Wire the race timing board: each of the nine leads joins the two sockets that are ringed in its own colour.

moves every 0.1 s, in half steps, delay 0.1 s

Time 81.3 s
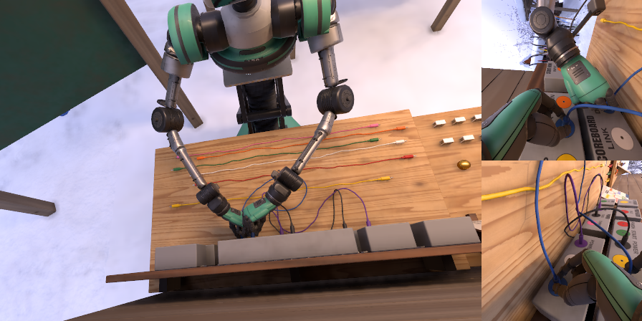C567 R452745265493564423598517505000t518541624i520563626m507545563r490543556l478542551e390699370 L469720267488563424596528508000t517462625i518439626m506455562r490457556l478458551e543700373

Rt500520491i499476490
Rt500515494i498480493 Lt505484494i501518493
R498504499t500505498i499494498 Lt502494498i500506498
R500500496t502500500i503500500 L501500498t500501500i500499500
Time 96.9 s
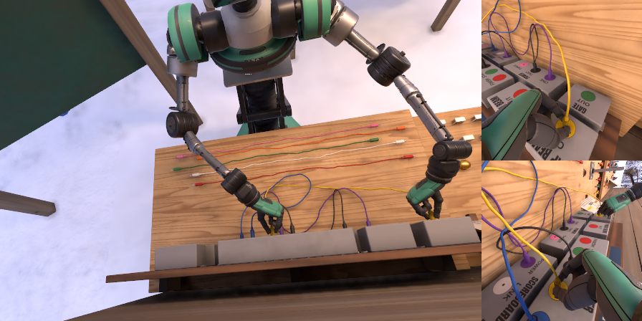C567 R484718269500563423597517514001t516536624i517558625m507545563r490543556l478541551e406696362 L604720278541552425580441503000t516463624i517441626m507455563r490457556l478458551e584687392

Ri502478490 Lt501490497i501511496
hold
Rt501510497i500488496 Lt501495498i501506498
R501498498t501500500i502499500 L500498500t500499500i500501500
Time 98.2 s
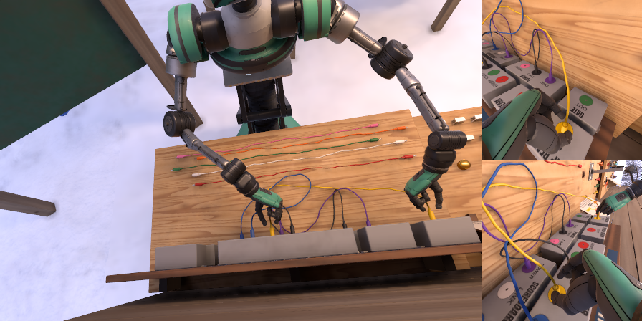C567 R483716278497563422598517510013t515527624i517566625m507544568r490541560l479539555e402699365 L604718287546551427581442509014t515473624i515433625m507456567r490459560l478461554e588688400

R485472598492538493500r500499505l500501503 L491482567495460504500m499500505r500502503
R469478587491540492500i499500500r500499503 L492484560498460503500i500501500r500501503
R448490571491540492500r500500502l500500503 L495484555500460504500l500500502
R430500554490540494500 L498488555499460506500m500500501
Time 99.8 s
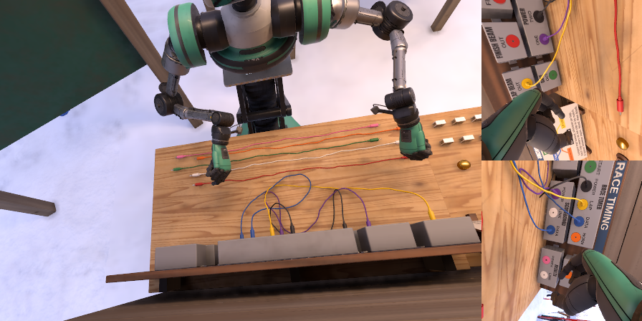C567 R428719316430557457552500415014t515527624i515567625m507544574r490540566l478539559e381715400 L612723332580558488534471590014t515473624i515433625m506456574r490460566l479461560e596687439

R428554515502542497500 L509554520475468503500
R438568514503540495500 L507560516477468503500
R449582511503540495500 L504564512477466503500
R461586507500536496500 L506566510480466502500
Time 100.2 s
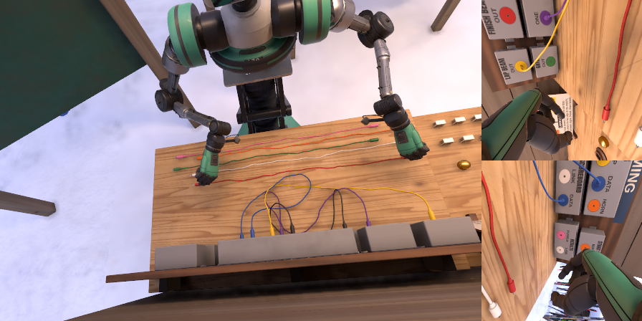C567 R413732320423560480526501403014t515527624i515567625m507544574r490540566l478539559e380716406 L615734337580560497513488598014t515473624i515433625m506456574r490460566l479461560e588700445

R470578503499528497500 L504568509482468503500
R479564504498518499500 L505560508487476502500
R486550503 L503548507495488501500
R491532504 L501530505
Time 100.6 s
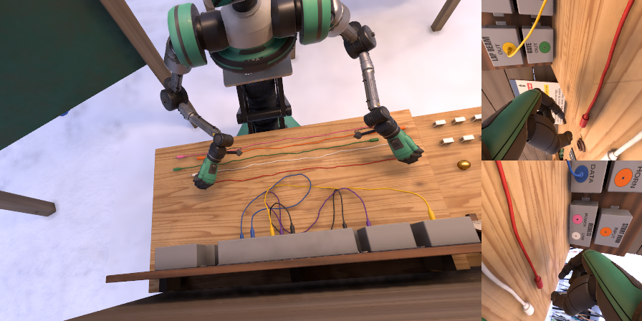C567 R407747322421561494508500400014t515527624i515567625m507544574r490540566l478539559e384719410 L616747339579562506493500600014t515473624i515433625m506456574r490460566l479461560e577712444

L500512504500500500500
hold
L500500500
R500500500
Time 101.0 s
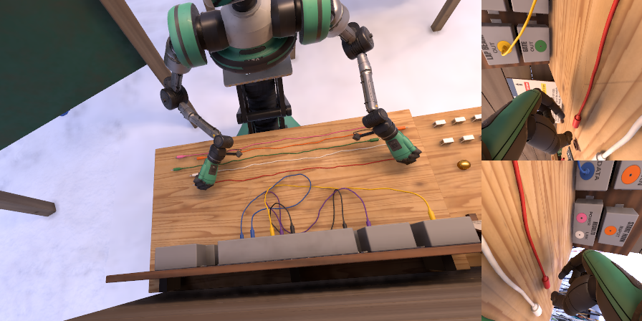C567 R407750322421561494508500400014t515527624i515567625m507544574r490540566l478539559e384719411 L616750340578562506492500600014t515473624i515433625m506456574r490460566l479461560e575713444

R498504499 L500504500t500498500i500501500
R496514500t500505499i500495499r500500499l501500499 L499512502t501492498i501507498m500500499r500500499l500500499
R493520500501498498500t500501500i500499500r499500500l501500500 L499520502t500498500i500502500m500501500r500499500
R495524501t500503500i500497500 L500522500t501493498i501507498m500500499r500500499
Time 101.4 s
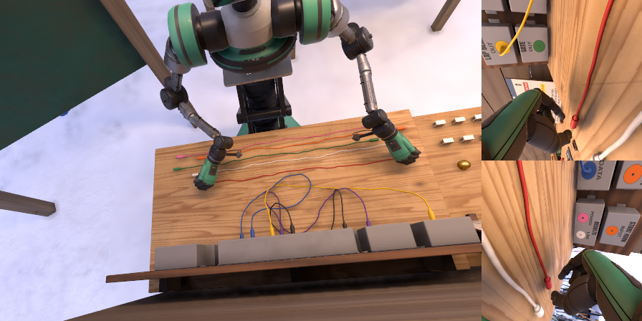C567 R406752322421561494508500400011t515529624i515565625m507544574r490540566l479539559e384719411 L616752340578562506492500600008t515469624i515437624m506456574r490460566l478461560e575713444

R497522501t500508498i501492498m500500498r500500498l500500499 L500520500t501489497i502510497m500500497r500500497l501500497
R500520500t500499500i500499500m500500501r501500500l500500501 L500518500t500500501i500500501m500499500r500500501l501500500
R500514500t500503499i500496499m499500500r500500499l500500499 L500512500t500499500i500501500m500500499r500500499l501500500
R500508500t501507498i501493498m500500497r500500497l500500498 L500510500t502494498i501507498m500500498r500499498l500499498
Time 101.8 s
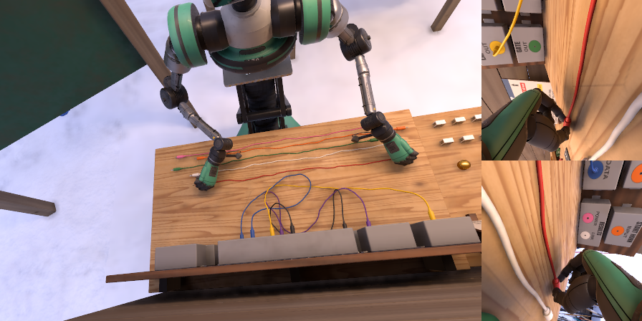C567 R405756322422562493509500400005t515532623i516561624m507544573r490540565l479539559e383720412 L616756340578562506492500600003t514466623i516439624m506456572r490460565l479461558e574714444

Rt501514496i502487495m500500497l501500497 Lt501490497i501510497m500500497r500500497l500500497
Rt501510498i502491497m500500497r500500497 Lt501490496i501510496m500500497r500500497
Rm500500497r500500497l501501498 Lt502489496i502511496m500500497r500500497l500500498
Rt500504499i500496499m500500497l500500498 Lt502487496i502513496m500500497l501499498
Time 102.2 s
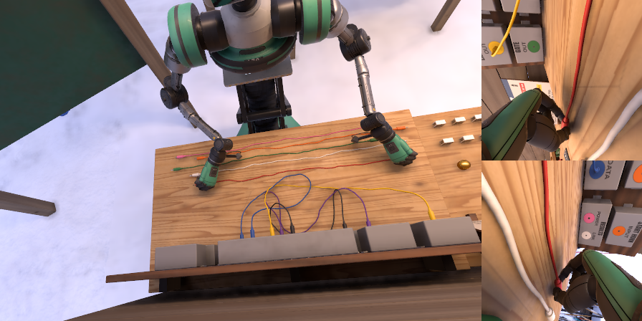C567 R405757322422562493509500400002t515535623i516559624m506544571r490540562l479539556e384720412 L616756340579562506493500600002t515465623i516441624m506456570r490460562l479460556e573715444

Rt500506499i500494499m500500497r500500497l500500498 Lm500500497r500500497l501499498
Rt501507498m500500497r500501497l500500498 Lm500500497l500499498
R500494500t501504499i501496499m500500497l500501498 L501496503t502487496m500500497r500499497l500500498
R500484500t501506498i501495498m500500497r500501498l500501498 L501486503
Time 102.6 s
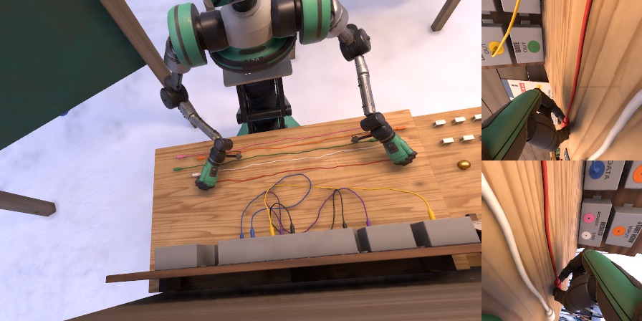C567 R405757322422562493509500400002t515534623i516559624m507544566r490541559l479540553e384720412 L616756340579562506493500600001t515464623i516441624m507456566r491460558l479459553e573715444

R502470501t501504499i501496499 L500472500t502489497i502511496m500499498l500499498
R504460500t500505499i500495499m500501498r499501499l500501499 L496460500t501494498i501506498m500499498r499499499
R509458501m500501499 L490458501t501496499i501504499
R511460502r500502499 L487460499r499499500
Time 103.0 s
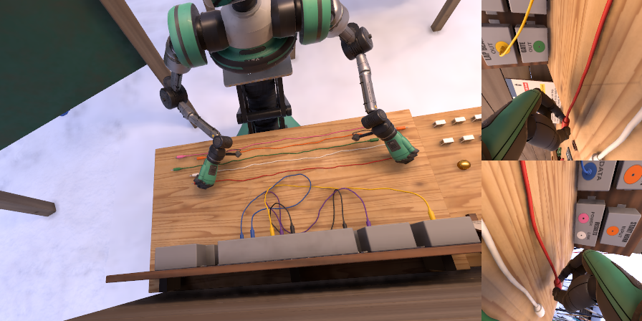C567 R406751322422562493509500400003t515534623i516559625m507545563r490542557l478541552e383719412 L615750340578562506493500600002t515465623i516441624m507455563r490458556l478458551e575713444

R511470502 L489470498m500500501
Lt500494499i500505499l500500501
R503496499
hold
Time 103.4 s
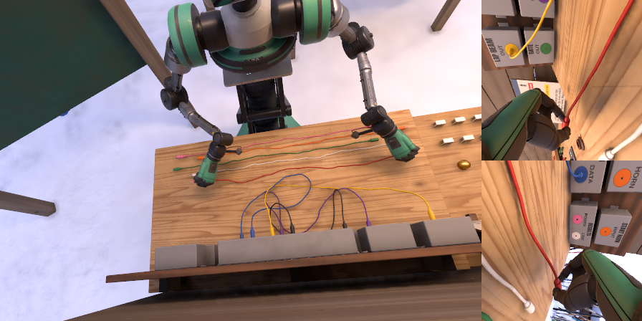C567 R408746323422562493509500400003t515534624i516559625m507545563r490543556l478541552e384720411 L614746340578562506492500600003t515465624i516440625m507455563r490458557l478458551e575713444

R500500500 Li501507498
R500500500 L500498500501502498500
R511482497500496500500 L494484494501508498500
R526460492499488497500e498496485 L485466486504518498500
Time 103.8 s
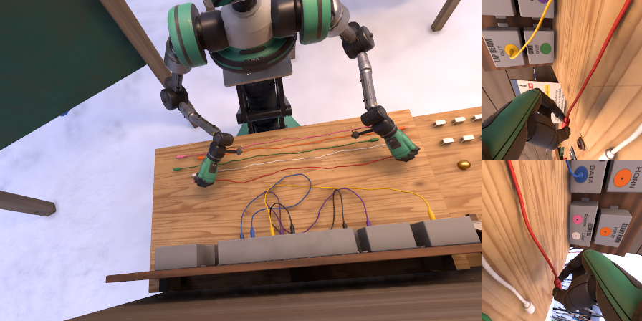C567 R408746322422562493509500400003t515534624i516559625m507545563r490543556l478541552e384720411 L614746340579561506493500600002t515465624i516440625m507455564r490458557l478458552e576713444

R544438489498480496500e497494477 L477452479507526497500
R555426486498474496500e503494472 L473446475508530495500
R569422485499470495500e512498468 L470448473508532495500
R579428484497468493500e521500466 L465454472508534495500
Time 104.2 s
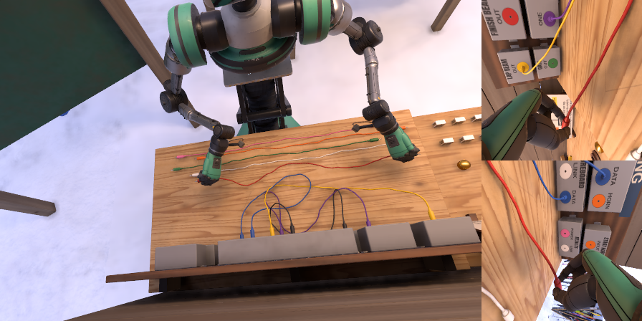C567 R418733319425563481524499403003t515534624i516559625m507545563r490543556l478541552e384719406 L608736334581559493512495599002t515465624i516440625m507455564r490458557l478458552e581708444

R590442486497466493500e526504464 L462462475508534495500
R599456487497464493500 L459468475508532495500t500493498i501508498
R602468489495462492500t501506498i501493498 L456474476509532496500i501507498e533460487
R604476490495462492500t501508498i501491497 L456476476509534496500
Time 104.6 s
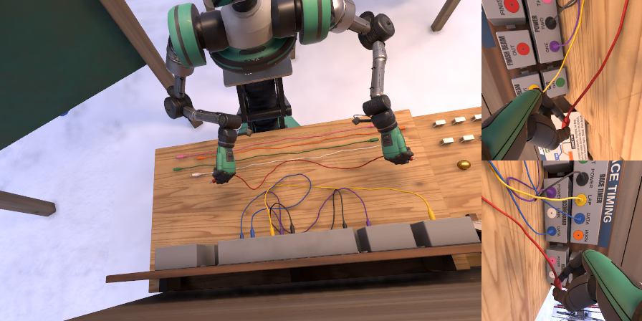C567 R437721316435566462547495412003t515534624i516559625m507545563r490543556l478541552e390719399 L600728328579557478534488593002t515465624i516440625m507455564r490458557l478458552e588700442

R603482492497462493500t501510497i502490497 L454478475508534495500i502508498
R603486492497462493500t501512497i502488496 L454482475508534495500t501491497i502510497
R603490492495460492500t501513496i502487495l500500499 L454482475507534497500t502489497i502511496m500500499r500499499l500500499
R603494492496460491500t501514495i502485494 L454484475508534498500t502487496i502513495
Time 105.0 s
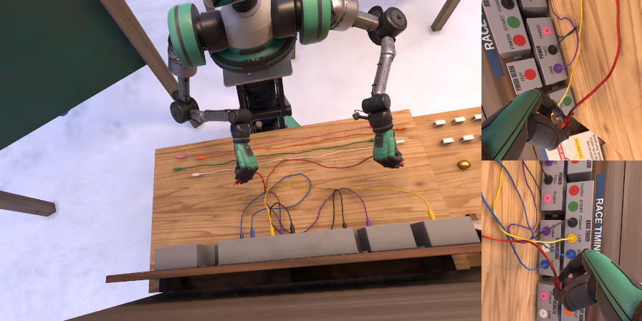C567 R459718313451567444568490428002t515535624i516559625m507545563r490543556l478541551e397720393 L590724322574556463555481581002t514465624i516441625m507455564r490458557l478458552e594692439

R603496492498460492500 L453486477509534496500t502486495i502514494
R601496491497462493500 L454484475508534495500t502484494i502515494
R602498489495462492500 L454486475508532495500
R602500489496460491500 L455486473508534495500
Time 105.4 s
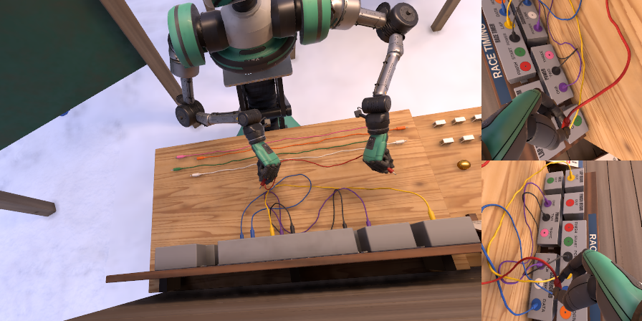C567 R479716311468567433583486446002t515535624i516558625m507545563r490543556l478541551e403720388 L581722318567556451570475567001t514465624i517442625m507455563r490457556l478458551e598684433

R603500487496460491500e526484464 L456486469508534495500
R604500485497462493500 L455486466508534498500
R605500481497462493500 L457488463508534498500
R605502476498462492500 L459490459508534495500
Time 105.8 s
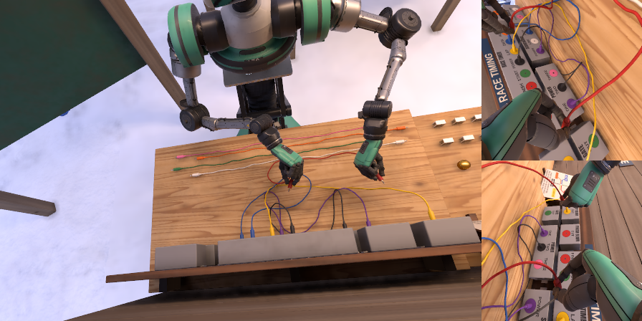C567 R504716308494566425594480474002t515535623i516558625m507545563r490543556l478541551e410717381 L571719310554558439584469545001t514464624i516442625m507455563r490457556l478458551e598683426

R602502470498464492500 L467494450508534495500
R598504461498466492500 L477498442508536495500
R577508441497470493500 L491500434508536495500
R548514419499474495500 L500504430508534495500
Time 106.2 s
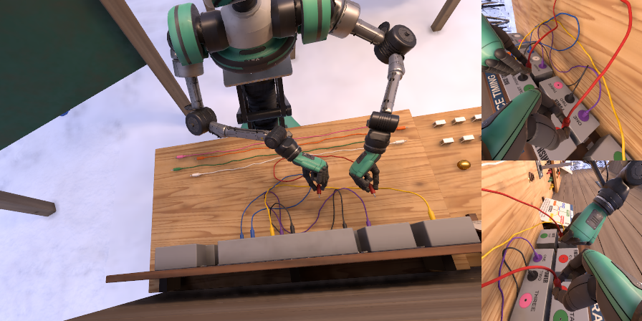C567 R526716301515564425597475499002t515535623i516558625m507545563r490543556l478541551e419710372 L565719299540560431591464521001t514464624i516442625m507455563r490457556l478458551e594688414

R522512413499482495500 L503504432505526496500
R506508415 L504502439502516497500
R501504433 L503500453501506498500
R499500451500500500500 L503498464t503486495i502513495
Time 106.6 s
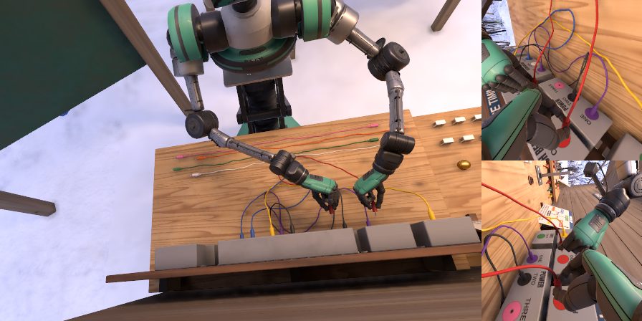C567 R532718284525563426596473509002t515535623i516558625m507545563r490543556l478541551e425699362 L565720285531562428592461506001t514464624i516442625m507455563r490457556l478458551e587691400

R498500473t501513496i502488496m500500499 L502496480t503491498i501508498
R499498490t501508498i501493498r499500499 L500498493t502494498i500505498
Rt501505499i501495499 L500500500
Rm500500501 Lm500500501l501500501
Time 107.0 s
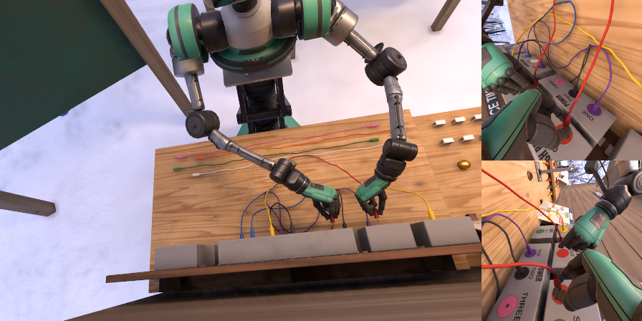C567 R531718279525563426596473509002t515535624i516559625m507545562r490543556l478541551e427694359 L565720282531562428592461506002t516465624i516441625m507455563r490457556l478458551e584691395

R500500500i501494498r500500501l501500501 Li501507498
Rt501507498i501493498
hold
hold
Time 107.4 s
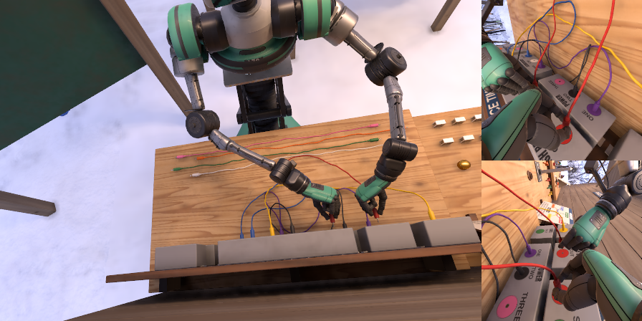C567 R531718279524563426596473509003t515534624i516559625m507545563r490543556l478541551e427694359 L565720282531562428592461506002t516465624i516440625m507455563r490457556l478458551e584691395

R503496495504502500500 L501498494507502500500
R504494489507504500500 L501496487512504500500
R504494489 L499494486509504501500t499494498
R501498491 L499498490504502500500
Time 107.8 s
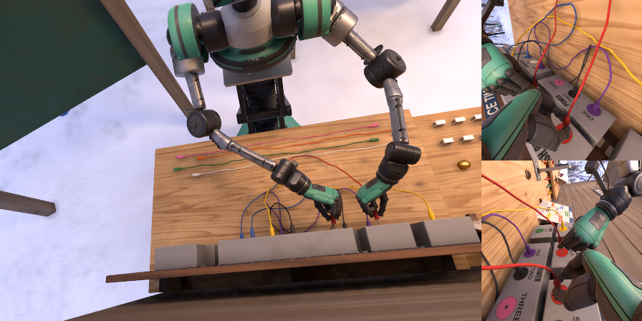C567 R532718278523565428596473506003t515534624i516559625m507545563r490543557l478541551e429693359 L566720280530566431592461502002t516465624i516440625m507455563r490457556l478458551e582690392

R501498494 L499498495
R501498494 L500496496
R501498494 L500498496
R500500493 L500500493
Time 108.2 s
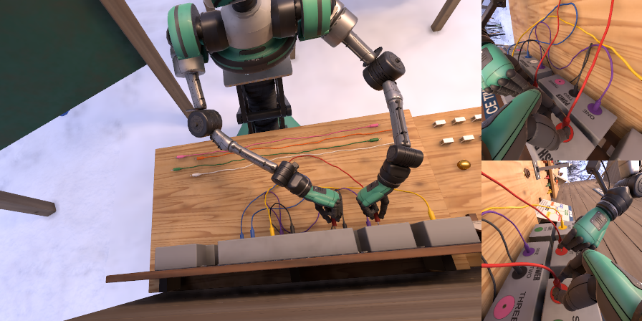C567 R533718276523565428596472506003t515534624i516559625m507545563r490543557l478541551e430691358 L566719279529567431592461501002t515465624i516440625m507455563r490457556l478458551e581689390

R498500492 L500500493
R500500493 L500498493
L500498496
R499500497t500508498i501493498
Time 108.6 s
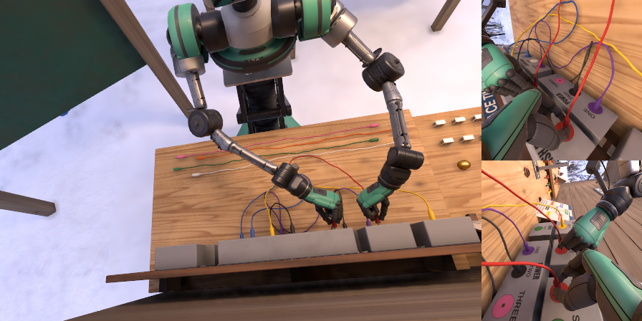C567 R533718275523565428596472506002t516534624i516559625m507545563r490543557l478541551e431690358 L566719278529567431592461501002t515465624i516440625m507455563r490457556l478458551e580689389

Rt500510497i501491497 Lt500492498i502509497
Rt500508498i501493498r500500499 Lt499493499i501508498
Rt500509497i501491497 Lt500491498i502510497
Rt501511496i502489496 Lt500489497i502511497m500500499
